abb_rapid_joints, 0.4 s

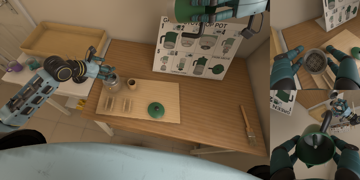R joints 77 69 -60 116 -69 45 76, 512 -123 469, 45 78 -43, -84 53 8, 73, tips 20 -44 131, 19 46 131, -19 46 131, -19 -44 131. L joints -8 46 -8 127 48 -55 85, 473 195 182, 61 -43 -67, -58 -82 0, 56, tips 19 36 131, 19 -36 131, -19 -37 131, -19 37 132. Torso joints 843. Base. Head 8 62. Camera 117 9 674, 46 7 -88, 14 -99 0
T_ROB_R: MoveAbsJ [76.8,69.4,-59.5,116.3,-68.7,45.5,76.4], vmax, fine, tool0;
T_ROB_R: g_MoveTo 72.9;
T_ROB_R: Set_thumb [20.0,-43.6,130.7];
T_ROB_R: Set_index [18.6,45.5,131.1];
T_ROB_R: Set_middle [-18.6,45.7,131.3];
T_ROB_R: Set_ring [-18.6,-43.8,131.0];
T_ROB_L: MoveAbsJ [-8.3,45.7,-8.3,126.8,47.6,-54.7,85.5], vmax, fine, tool0;
T_ROB_L: g_MoveTo 56.3;
T_ROB_L: Set_thumb [18.7,36.1,130.8];
T_ROB_L: Set_index [18.6,-36.4,131.0];
T_ROB_L: Set_middle [-18.6,-37.1,131.2];
T_ROB_L: Set_ring [-18.6,37.1,131.6];
Set_torso [842.7];
Set_base [0.0,0.0,0.0];
Set_head [8.0,62.0];

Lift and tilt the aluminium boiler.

T_ROB_R: MoveAbsJ [76.7,69.6,-59.4,116.5,-68.5,45.2,76.3], vmax, fine, tool0;
T_ROB_R: g_MoveTo 58.2;
T_ROB_R: Set_thumb [19.0,-11.8,124.9];
T_ROB_R: Set_index [18.6,-4.4,117.1];
T_ROB_R: Set_middle [-18.6,-4.1,117.3];
T_ROB_R: Set_ring [-18.6,5.2,115.9];
T_ROB_L: MoveAbsJ [-8.8,41.9,-12.2,120.4,45.0,-46.4,80.7], vmax, fine, tool0;
T_ROB_L: g_MoveTo 56.7;
T_ROB_L: Set_thumb [18.7,36.3,130.9];
T_ROB_L: Set_index [18.6,-36.8,131.0];
T_ROB_L: Set_middle [-18.6,-30.2,131.2];
T_ROB_L: Set_ring [-18.6,30.2,131.5];
